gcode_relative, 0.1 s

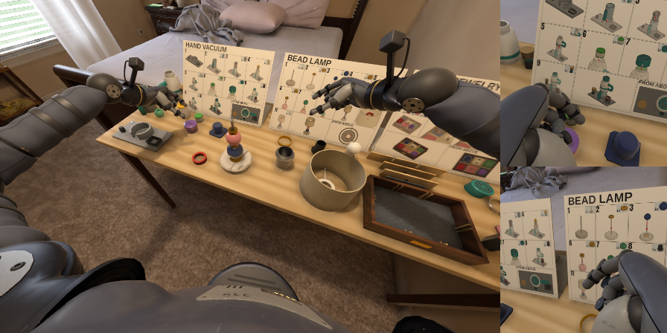R 579 -101 244, 11 76 -64, 99 -14 0, 43, tips 15 7 125, 15 87 126, 6 44 74, -10 40 66, -21 39 59. L 618 346 152, 19 -63 -75, -95 -31 2, 39, tips 15 -10 124, 15 -84 126, 6 -44 74, -10 -40 65, -21 -38 59. Base. Camera 124 12 508, 60 10 -79, 16 -99 0

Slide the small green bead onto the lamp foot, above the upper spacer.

T1 G91 G1 X0.0 Y0.0 Z0.0 A0.0 B0.0 C0.0 S43.0
T2 G91 G1 X11.4 Y19.6 Z-7.2 A-0.2 B-0.5 C2.8 S39.0
